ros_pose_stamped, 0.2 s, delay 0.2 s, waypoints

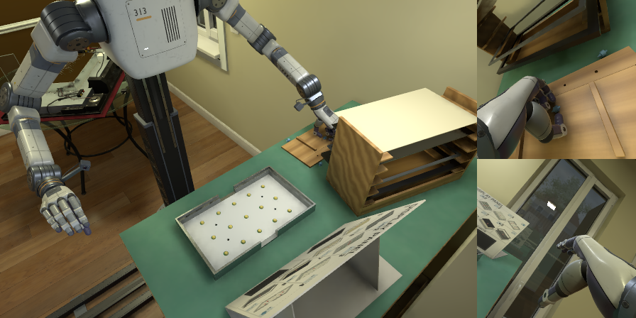R 418 -420 172, 82 7 -57, 57 5 82, 96, tips 15 -12 123, 21 106 124, 4 106 125, -13 107 122, -28 104 102. L 456 447 5, 0 0 -100, -97 -24 0, 14, tips 18 -26 106, 17 -68 107, 6 -44 74, -10 -40 65, -21 -40 58. Base. Camera 993 -363 763, -60 43 -68, 62 79 -5
right_pose: {position: {x: 0.4179, y: -0.4200, z: 0.1717}, orientation: {x: 0.599, y: 0.653, z: 0.341, w: 0.313}}
right_gripper: {position: 0.0960}
right_thumb: {thumb_x: 0.0150, thumb_y: -0.0121, thumb_z: 0.1231}
right_index: {index_x: 0.0211, index_y: 0.1057, index_z: 0.1242}
right_middle: {middle_x: 0.0040, middle_y: 0.1064, middle_z: 0.1253}
right_ring: {ring_x: -0.0125, ring_y: 0.1067, ring_z: 0.1216}
right_little: {little_x: -0.0281, little_y: 0.1044, little_z: 0.1022}
left_pose: {position: {x: 0.4556, y: 0.4474, z: 0.0050}, orientation: {x: -0.786, y: 0.618, z: 0.001, w: 0.002}}
left_gripper: {position: 0.0143}
left_thumb: {thumb_x: 0.0176, thumb_y: -0.0264, thumb_z: 0.1062}
left_index: {index_x: 0.0172, index_y: -0.0678, index_z: 0.1075}
left_middle: {middle_x: 0.0063, middle_y: -0.0437, middle_z: 0.0740}
left_ring: {ring_x: -0.0098, ring_y: -0.0402, ring_z: 0.0647}
left_little: {little_x: -0.0213, little_y: -0.0396, little_z: 0.0584}
base: {forward: 0.0000, left: 0.0000, turn_left: 0.000}

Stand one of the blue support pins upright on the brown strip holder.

right_pose: {position: {x: 0.4182, y: -0.4193, z: 0.1718}, orientation: {x: 0.599, y: 0.653, z: 0.341, w: 0.313}}
right_thumb: {thumb_x: 0.0149, thumb_y: -0.0120, thumb_z: 0.1231}
right_ring: {ring_x: -0.0126, ring_y: 0.1067, ring_z: 0.1216}
right_little: {little_x: -0.0281, little_y: 0.1043, little_z: 0.1022}
left_pose: {position: {x: 0.4561, y: 0.4457, z: 0.0058}, orientation: {x: -0.782, y: 0.619, z: -0.054, w: -0.042}}
left_gripper: {position: 0.0121}
left_thumb: {thumb_x: 0.0171, thumb_y: -0.0289, thumb_z: 0.1057}
left_index: {index_x: 0.0177, index_y: -0.0653, index_z: 0.1070}
left_middle: {middle_x: 0.0063, middle_y: -0.0437, middle_z: 0.0731}
left_ring: {ring_x: -0.0098, ring_y: -0.0403, ring_z: 0.0648}
left_little: {little_x: -0.0218, little_y: -0.0396, little_z: 0.0576}
base: {forward: 0.0000, left: -0.0001, turn_left: 0.000}
